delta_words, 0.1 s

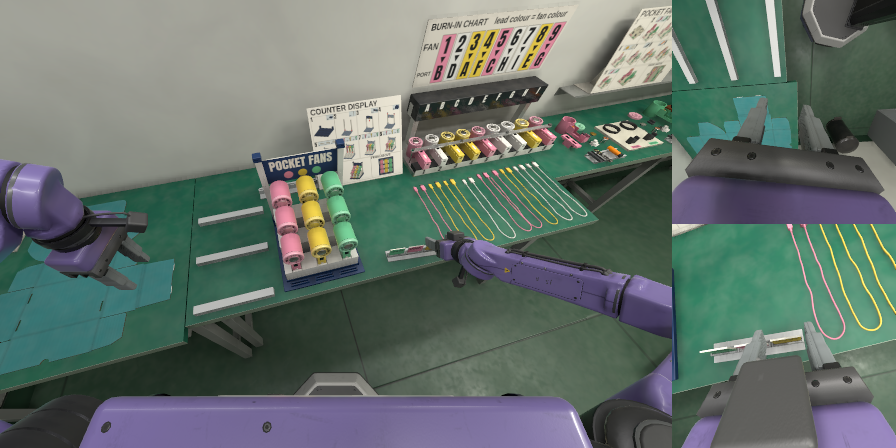R 324 687 428, -11 71 70, 99 0 16, 56. L -380 437 207, 0 100 0, 0 0 -100, 46. Base. Head 0 54. Camera 761, 0 81 58, 100 0 0

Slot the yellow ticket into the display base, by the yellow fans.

R right 1 down 23 away 1 tipnear 1 ccw 1 L right 0 B500500500
